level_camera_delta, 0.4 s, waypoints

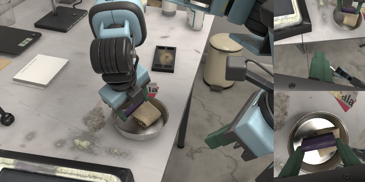R -5 496 556, 19 93 32, 71 -36 60, 65. L 129 360 323, -45 82 34, 60 0 80, 0. Camera 567, 0 63 78, 100 -1 0

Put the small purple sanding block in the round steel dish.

R502503499520488522494 L500500500
